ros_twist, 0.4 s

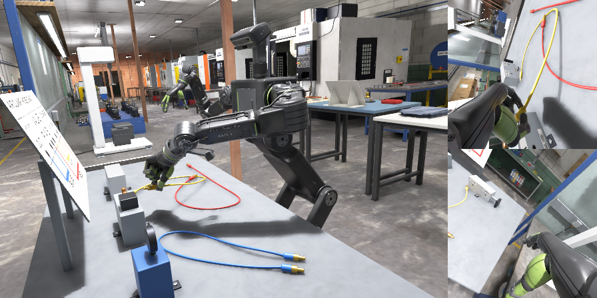R 289 -422 255, 0 0 -100, 100 0 0, 96, tips 15 -12 123, 21 106 124, 4 106 125, -13 107 122, -28 104 102. L 586 240 86, 51 -1 -86, 0 100 -1, 3, tips 18 -34 106, 18 -58 108, 6 -46 61, -10 -44 55, -22 -42 50. Base. Camera 747 1100 420, -42 -87 -25, -89 45 -7

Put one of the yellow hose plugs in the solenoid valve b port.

right_twist: {linear: {x: 0.000, y: -0.001, z: 0.000}, angular: {x: 0.00, y: 0.00, z: 0.00}}
right_gripper: {position: 0.096}
right_thumb: {thumb_x: 0.000, thumb_y: 0.000, thumb_z: 0.000}
right_index: {index_x: 0.000, index_y: 0.000, index_z: 0.000}
right_middle: {middle_x: 0.000, middle_y: 0.000, middle_z: 0.000}
right_ring: {ring_x: 0.000, ring_y: 0.000, ring_z: 0.000}
right_little: {little_x: 0.000, little_y: 0.000, little_z: 0.000}
left_twist: {linear: {x: 0.021, y: -0.001, z: 0.000}, angular: {x: 0.02, y: 0.00, z: 0.00}}
left_gripper: {position: 0.000}
left_thumb: {thumb_x: 0.000, thumb_y: 0.000, thumb_z: 0.000}
left_index: {index_x: 0.000, index_y: 0.000, index_z: 0.000}
left_middle: {middle_x: 0.000, middle_y: 0.000, middle_z: 0.000}
left_ring: {ring_x: 0.000, ring_y: 0.000, ring_z: 0.000}
left_little: {little_x: 0.000, little_y: 0.000, little_z: 0.000}
cmd_vel: {linear: {x: 0.000, y: 0.000}, angular: {z: 0.000}}
